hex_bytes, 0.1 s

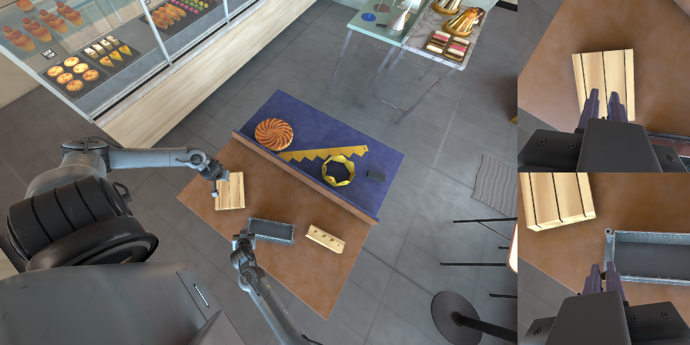R -64 922 104, -2 85 53, 100 -1 6, 11. L -177 849 354, 5 97 26, 98 0 -18, 17. Base. Camera 1021, 0 91 41, 100 0 0

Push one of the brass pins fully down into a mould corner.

8007FC7FC8057F97FBB90800800800800800800D05800800800
